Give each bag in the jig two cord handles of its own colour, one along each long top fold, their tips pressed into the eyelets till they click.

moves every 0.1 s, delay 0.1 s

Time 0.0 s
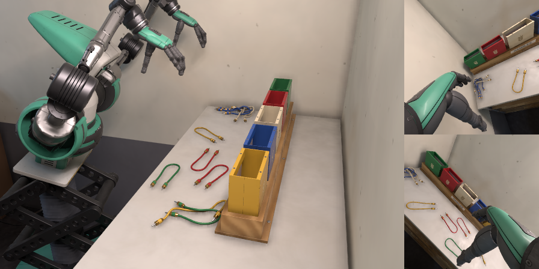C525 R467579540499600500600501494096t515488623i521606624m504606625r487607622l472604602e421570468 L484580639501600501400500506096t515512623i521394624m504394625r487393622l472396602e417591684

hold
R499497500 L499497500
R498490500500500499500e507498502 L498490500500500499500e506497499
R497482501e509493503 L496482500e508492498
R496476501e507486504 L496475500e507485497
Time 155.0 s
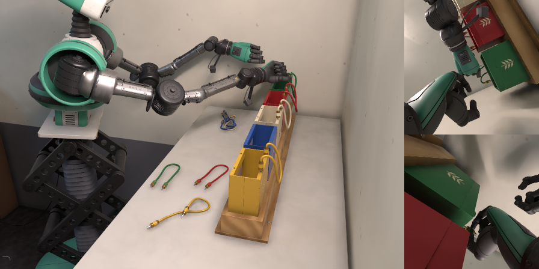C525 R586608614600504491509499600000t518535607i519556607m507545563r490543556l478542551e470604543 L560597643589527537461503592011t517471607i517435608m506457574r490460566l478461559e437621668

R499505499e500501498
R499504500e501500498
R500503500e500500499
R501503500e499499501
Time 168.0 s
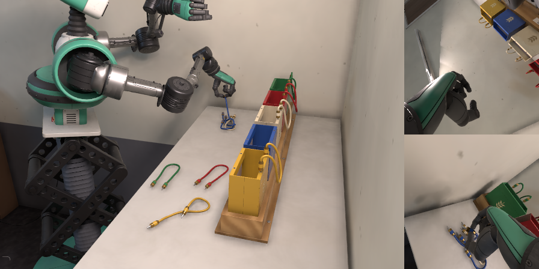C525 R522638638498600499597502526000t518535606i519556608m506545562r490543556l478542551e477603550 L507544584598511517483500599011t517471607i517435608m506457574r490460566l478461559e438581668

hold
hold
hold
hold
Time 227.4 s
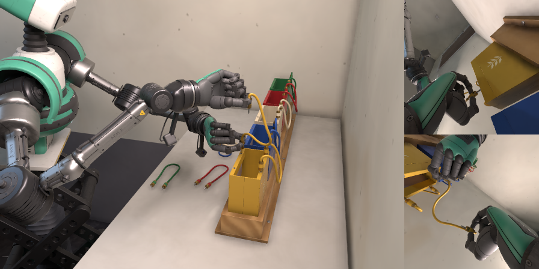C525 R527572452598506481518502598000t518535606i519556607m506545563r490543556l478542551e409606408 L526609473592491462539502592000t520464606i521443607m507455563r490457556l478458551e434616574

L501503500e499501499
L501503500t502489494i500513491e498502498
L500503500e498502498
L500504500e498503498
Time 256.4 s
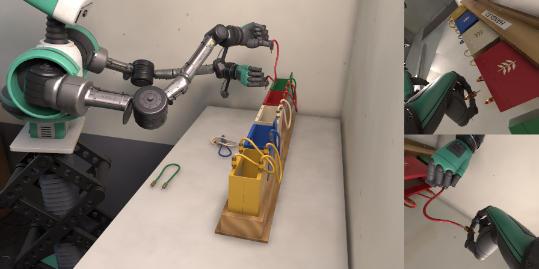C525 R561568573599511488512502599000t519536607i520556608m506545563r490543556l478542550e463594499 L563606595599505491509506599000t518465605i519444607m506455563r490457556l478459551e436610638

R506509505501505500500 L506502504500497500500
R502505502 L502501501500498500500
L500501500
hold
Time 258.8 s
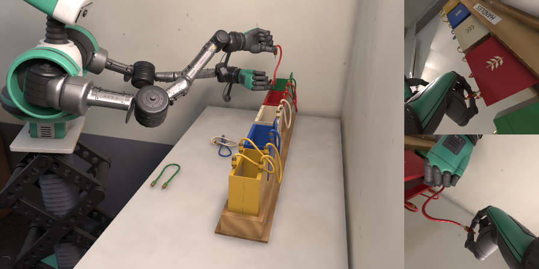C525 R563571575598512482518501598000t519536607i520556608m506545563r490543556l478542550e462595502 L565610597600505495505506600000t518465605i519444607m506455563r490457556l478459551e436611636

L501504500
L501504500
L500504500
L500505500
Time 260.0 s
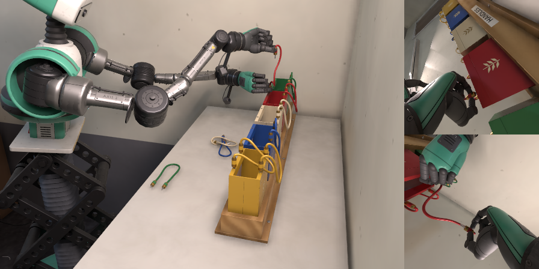C525 R563571575598512482518501598000t519535607i520556608m506545563r490543556l478542550e462595502 L565612597600505495505506600001t517465606i518443608m506455563r490457556l478459551e436612635

R500502500 L478498506t500502500i500499500
R498509501 L467496516t501502500i500499499
R496517502 L463492526t501503500i500498499
R494528502 L471493529t500505501i499493500m500501505r500501504l501502502
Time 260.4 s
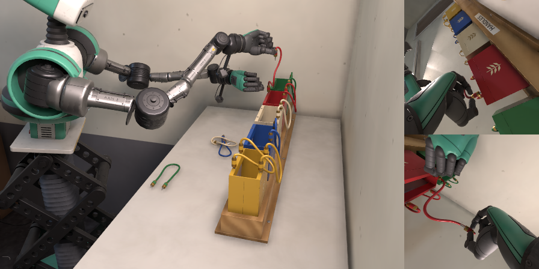C525 R563575576598512482518501598000t519535607i520556608m506545563r490543556l478542550e462598502 L554611603600505496504506600005t517468606i518442607m506455563r490457556l478459551e426615649

R493534502 L483494527t500503500m500502507l500502505
R494538502499500500500 L493496521t500502500m500502508r500503504l500502505
R494539502 L497498515m500500506r500501505l500501503
R494538503 L499499508r500501505l500500502
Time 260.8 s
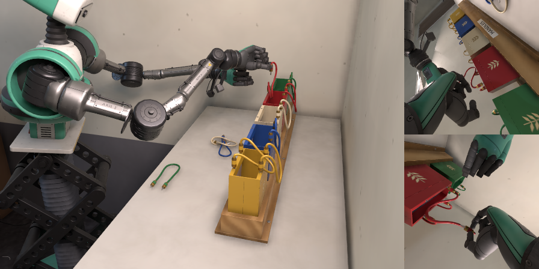C525 R560590576598512481519502598000t519535607i520556608m506545563r490543556l478542550e459607500 L549609612600505495505506600010t517471606i517435608m506457571r490460562l478461556e421616655

R494537503 Lt500500501m500500502r500499503l501500502
R495532502 Lm500500502r500500502
R497527501499500501500 Ll501500502
R499518500 Lr500500501
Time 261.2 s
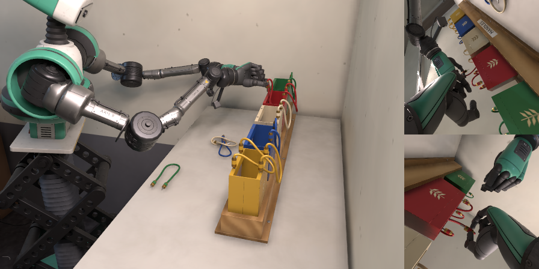C525 R558604577598512481518502598000t519535607i520556608m506545563r490543556l478542550e455615500 L549609613600505495504506600011t517471607i517435608m506457574r490460565l479461558e421616655

R499512500
R499506500 Ll500500501
hold
hold
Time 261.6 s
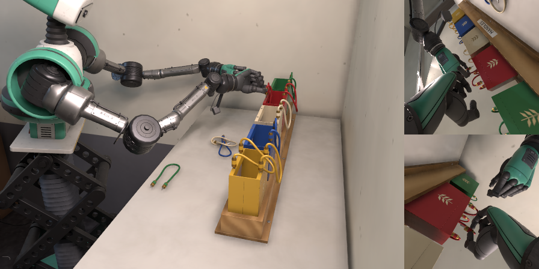C525 R558608577597512481519503598000t519535607i520556608m506545563r490543556l478542550e455616500 L549609613600505495504506600011t517471607i517435608m506457574r490460566l479461560e421616655

hold
hold
R500500500
R500502500
R500504500
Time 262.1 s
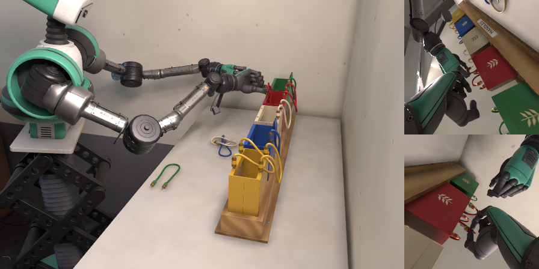C525 R558608577597512481519503598000t519535607i520556608m506545563r490543556l478542550e454616500 L549609613600505495504506600011t517471607i517435608m506457574r490460566l479461560e421616655

R500504500
R501503500
R501503499
R500504499
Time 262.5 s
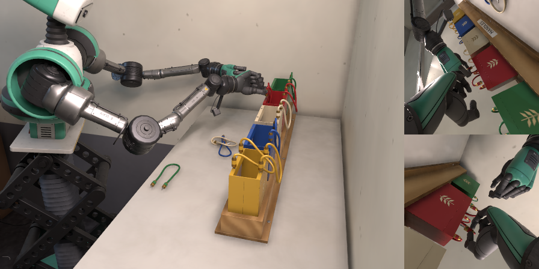C525 R558610577597512481519503598000t519535607i520556608m506545563r490543556l478542550e454617500 L549609613600505495505506600011t517471607i517435608m506457574r490460566l479461560e421616655

R500504499
R501505499
R501507499
R501508499t502512494
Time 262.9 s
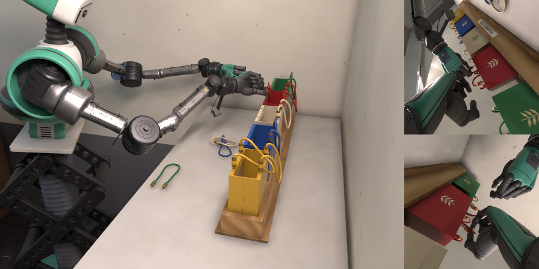C525 R558610577598512481518503598000t518535608i519556608m506545563r490543556l478542550e454617500 L548609613600504495504506600011t517471607i517435608m506457574r490460566l479461560e421616655

R501508499
R501500500500500500500
hold
R500497500
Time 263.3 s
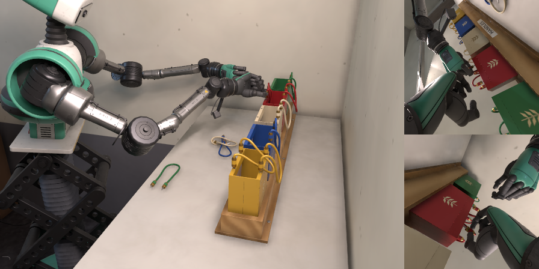C525 R559610577598512481518503598000t519535607i520556608m506545563r490543556l478542550e454617500 L549609613600505495505506600011t517471607i517435608m506457574r490460566l479461560e421616655

hold
hold
hold
hold
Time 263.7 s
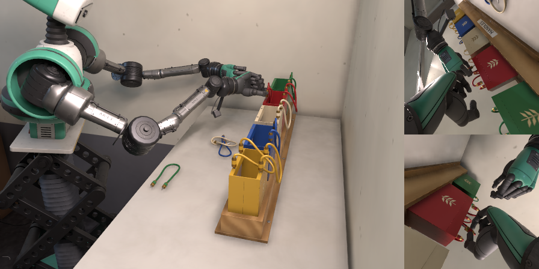C525 R559610577598512481518503598000t520535607i520556607m506545563r490543556l478542550e454617500 L549609613600504495505506600011t517471607i517435608m506457574r490460566l479461560e421616655

hold
hold
hold
hold
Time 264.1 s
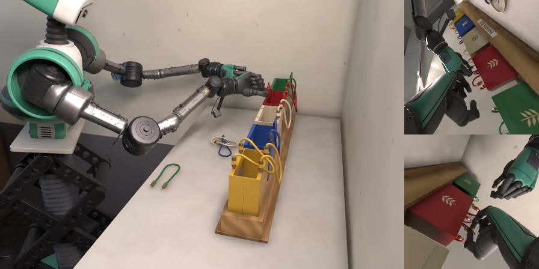C525 R559610577598512481518503598000t520535607i520556607m506545563r490543556l478542550e454617500 L549609613600504495504506600011t517471607i517435608m506457574r490460566l479461560e421616655

Rt501513494i502486490
hold
hold
hold
hold
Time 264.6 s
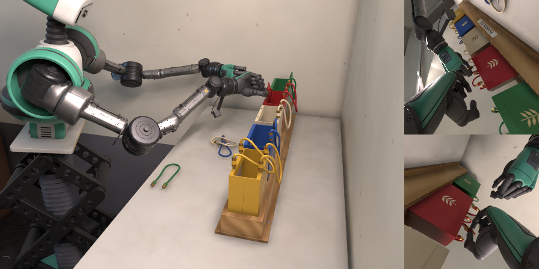C525 R559610577598512481518503598000t520535607i519556608m506545563r490543556l478542550e454617500 L549609613600505495504506600011t517471607i517435608m506457574r490460566l479461560e421616655

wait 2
R499500501
R498500501
R498501501
R499502500
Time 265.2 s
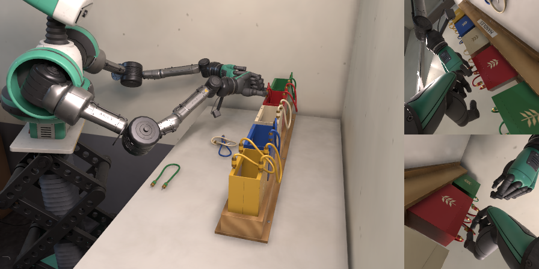C525 R558610577598512482518503598000t520535607i519556608m506545563r490543556l478542550e454617500 L549609613600505495505506600011t517471607i517435608m506457574r490460566l479461560e421616655

R499503500
R500503500
R501503499
R501503500
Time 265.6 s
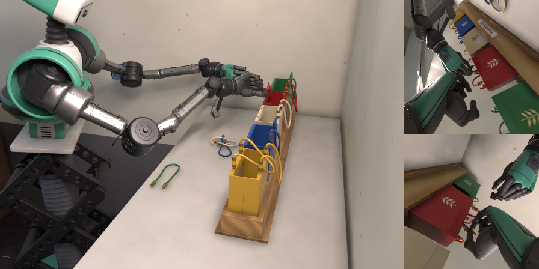C525 R558611577598512482518503598000t520535607i519556608m506545563r490543556l478542550e453618500 L549609613600504495504506600011t517471607i517435608m506457574r490460566l479461560e421616655

R501503500
R501504501
R500504500
hold
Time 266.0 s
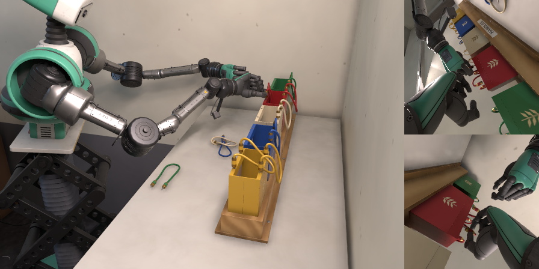C525 R558612577598512481518503598000t519535607i519556608m506545563r490543556l478542550e453618500 L549609613600504495505506600011t517471607i517435608m506457574r490460566l479461560e421616655

hold
hold
Rt501514493
hold
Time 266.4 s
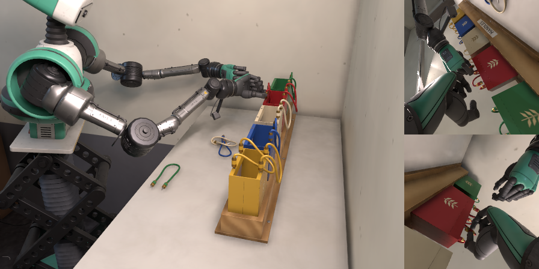C525 R558612577598512482518503598000t519535607i519556608m506545563r490543556l478542550e453618500 L549609613600504495505506600011t517471607i517435608m506457574r490460566l479461560e421616655

hold
hold
hold
hold
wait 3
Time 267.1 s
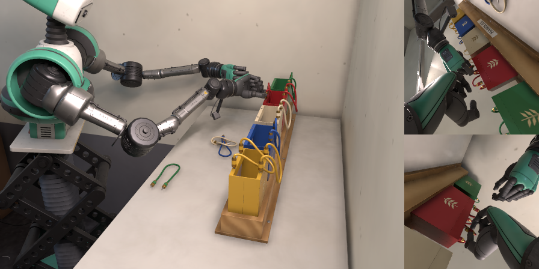C525 R558612577598512482518503598000t519535607i519556608m506545563r490543556l478542550e453618500 L549609613600504495504506600011t517471607i517435608m506457574r490460566l479461560e421616655

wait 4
R501500500t502510495i502489493
R499499500t500504499i500496498
R491493502t500499500i501500500
R482486503501501501500t500499500i501501500
R477474505505505503500t500498500i501502500
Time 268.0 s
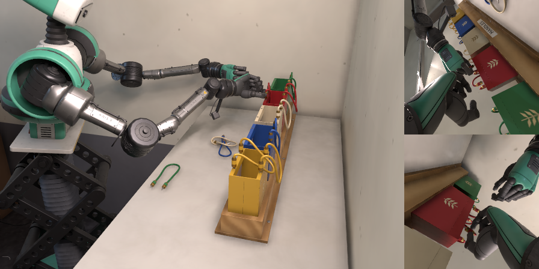C525 R556611578598512481518503598002t519534608i519556608m506545563r490543556l478542550e453619499 L549609613600505495505506600011t517471607i517435608m506457574r490460566l479461560e421616655

R477467504509509505500t499495501i499507500m500499503r500499502l500499501
R480467504511511507500t499495499i498508500m500499507r500497504l501497503e502496517
R484472503512512507500m500498507r500499505l500498504e506489515
R485474503513513507500m500500506r500499503l501499506e507486514
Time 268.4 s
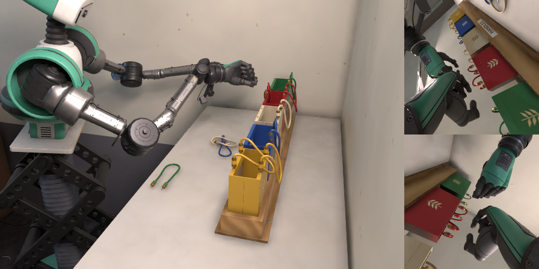C525 R547599579593523472530493595009t518530607i518563608m506544568r490541559l478540553e453617505 L549609613600504495504506600011t517471607i517435608m506457574r490460566l479461560e421615655

R483477503513513508500m500500505r500500502l500499505e508484513
R479483502513513508500r500500502e504490515
R477492502513513508500r500500502l500500502e502493513
R478504502513512508500r500500502l501500502e500497510
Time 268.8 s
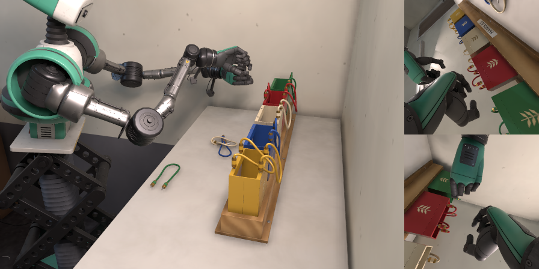C525 R539592580583540461549480585010t518529607i518565608m506543574r490541562l478539558e455613510 L549609613600505495505506600011t517471607i517435608m506457574r490460566l479461560e421616655

R482513502512512507500r500500502e497502510
R485520501512513508500r500500502
R487522502512513508500r500500502e495505511
R490524501513513508500e498501506
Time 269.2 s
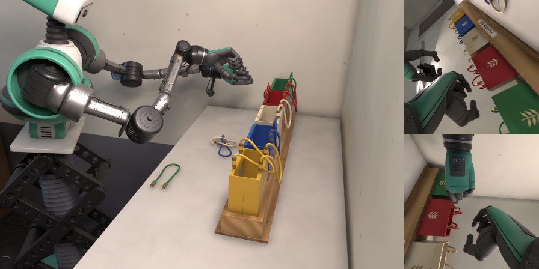C525 R531599580570556456566473570010t518529607i518565608m506543574r490541564l479539560e453615514 L549609613600505495504506600011t517471607i517435608m506457574r490460566l479461560e421616655

R492524500513512508500r500499501e500499503
R492524500513512508500e501497501
R493524500512512508500e502495501
R494524500512513508500e501497502
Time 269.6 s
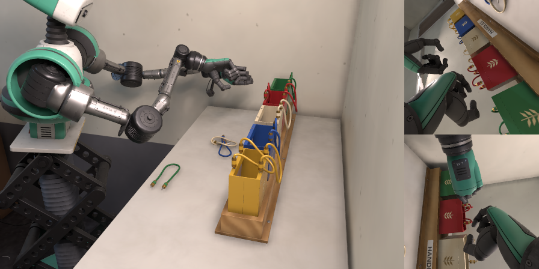C525 R527609580555571457580469552010t518529607i518565608m506543574r490540566l479539560e454614515 L549609613600505495504506600011t517471607i517435608m506457574r490460566l479461560e421615655

R494526500513513508500e500499502
R494526500513512508500e500501501
R495525499513512508500e500500500
R495526499513512508500e499501501
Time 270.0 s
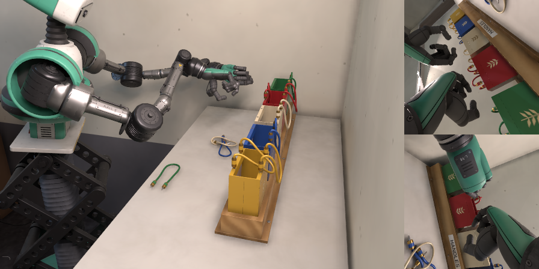C525 R524621581539584463591472531010t518529607i518565608m506543574r490540566l479539560e454614516 L549609613600505495504506600011t517471607i517435608m506457574r490460566l479461560e421616655

R495525499512512508500e500500500
R495526499512512508500e499502499
R496526498513513508500e500502498
R497526498513513508500e497505499
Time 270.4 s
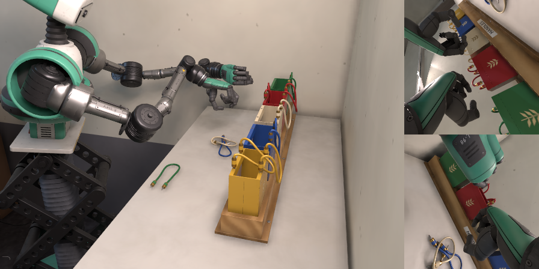C525 R521632581522594473597479509010t518529607i518565608m506543574r490540566l479539560e453614515 L549609613600505495505506600011t517471607i517435608m506457574r490460566l479461560e421616655

R497527499513512508500e494509501
R497527499513512508500e494509500
R497526499512512507500e498505497
R498522498510510506500e498504496
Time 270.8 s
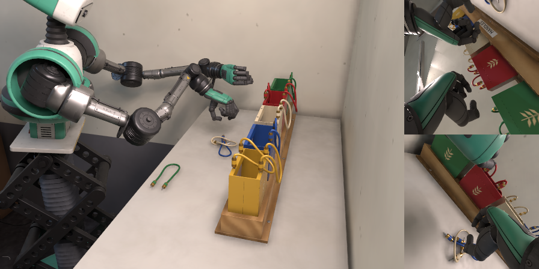C525 R519644581507599489599491488010t518529607i518565608m506543574r490540566l479539560e452617515 L549609613600504495504506600011t517471607i517435608m506457574r490460566l479461560e421616655

R499517498508508505500
R499511499506505504500
R499507500504503502500
hold
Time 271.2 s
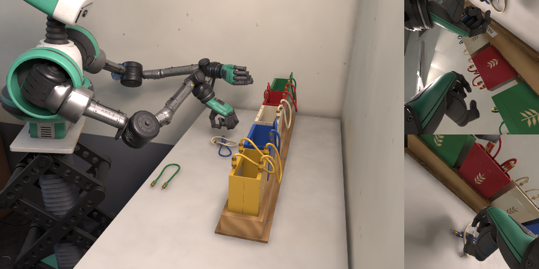C525 R518651581500600499597500477010t518529607i518565608m506543574r490540566l479539560e450619514 L549609613600505495504506600011t517471607i517435608m506457574r490460566l479461560e421615655

hold
R500500500
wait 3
R499506503500499500500
R498513506500497500500
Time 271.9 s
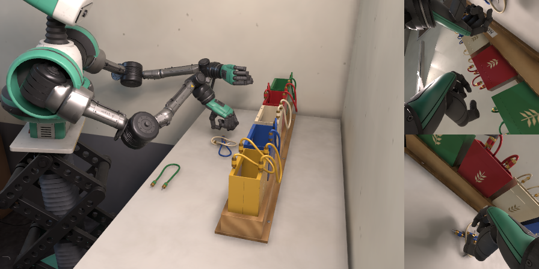C525 R518651581500600500597500477010t518529607i518565608m506543574r490540566l479539560e450619515 L549609613600505495504506600011t517471607i517435608m506457574r490460566l479461560e421615655

R498517506500496500500
R498517504500497500500
R499516503500498500500
R499515501
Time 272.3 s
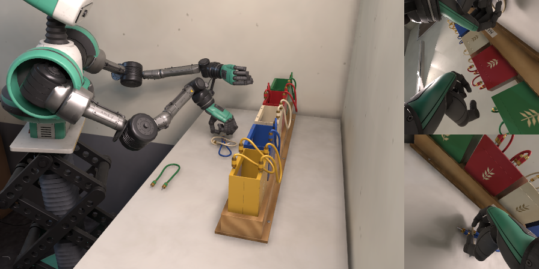C525 R518658583500600500598500481010t518529607i518565608m506543574r490540566l479539560e449621515 L549609613600505495504506600011t517471607i517435608m506457574r490460566l479461560e421615655

R500511501
R500507500
R500503500
hold
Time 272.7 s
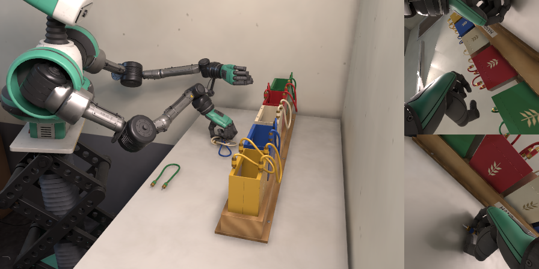C525 R518662583500600500598500482010t518529606i518565607m506543574r490540566l479539560e448622515 L549609613600504495505506600011t517471607i517435608m506457574r490460566l479461560e421615655

hold
Rt500504500i501496500
Rt500505500
R500501500i501495500
Ri500496500
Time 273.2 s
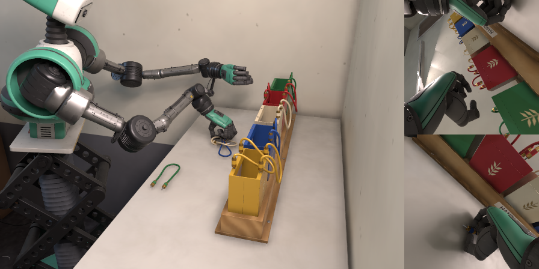C525 R518662583500600500598500482005t518532606i518562607m506543574r490540566l479539560e448622515 L549609613600504495504506600011t517471607i517435608m506457574r490460566l479461560e421615655

Ri500496500
Rt500502500i500496501
Rt500498500i500500501
R499501499t500501499i500499499m500500499r500500499l500500499
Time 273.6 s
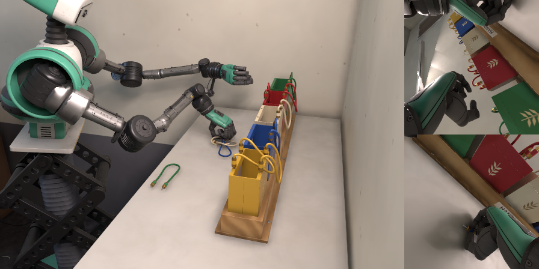C525 R518662583500600500598500482002t518534607i518558608m507543574r490540566l479539560e448622515 L549609613600504495505506600011t517471607i517435608m506457574r490460566l479461560e421615655

Rt501503498i501497498m500500497r500500497l500500497
Rt501505497i501495497l501500497
Rm500500497r500500497
Rt500505498i501495498m500500497r500500497l501501497
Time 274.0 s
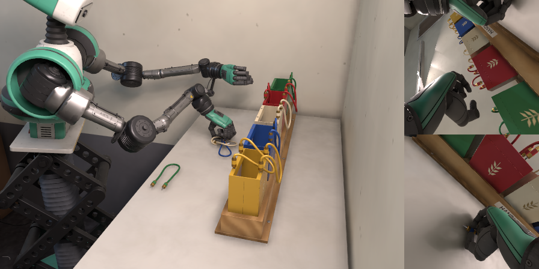C525 R518662583500600500598500482001t518535605i519557606m507544571r490540563l479539557e448623515 L549609613600505495505506600011t517471607i517435608m506457574r490460566l479461560e421615655

Rm500500497
Rm500500497r500500497l500500498
Ri500495499m500500497r500500497l500500498
R500499501t501508497i501492497m500500497l500500498 L497497501
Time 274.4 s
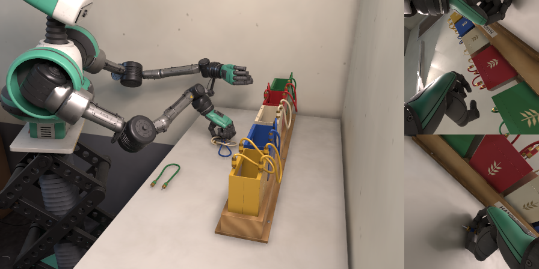C525 R517662583500600500598500481000t518535605i519557607m507544567r491540560l479539554e448623515 L549609613600504495505506600011t517471607i517435608m506457574r490460566l479461560e421615655

R501498504t502512494i502488494m500500497r499501498l500501498 L489491503501502500500
R501496509t501513493m500501498e505492505 L480483506501503501500
R502495515t501514493i502488493m500501498l500501499e509485509 L471474510501504502500
R504491521r500501499l500501499e509478515 L466469511502505502500
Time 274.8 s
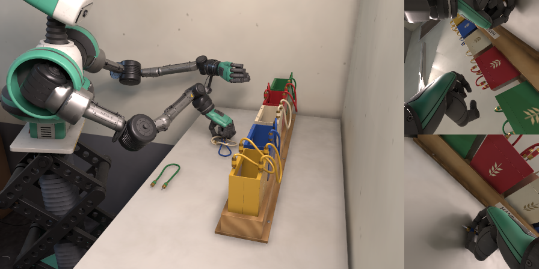C525 R518661586500600500598500482000t518536605i519556607m507544564r490541557l479540552e450619518 L543604614600506493507505600011t517471607i517435608m506457574r490460566l479461560e415612662

R505482526t502513494i502487493e510471522 L464466512502506501500
R504471525500499499500e511467520 L463466512502506501500
R502463515498496497500i500487492r500502499l500501499e513469506 L463468512502506502500
R500459504496493495500e515472492 L466469510502505502500
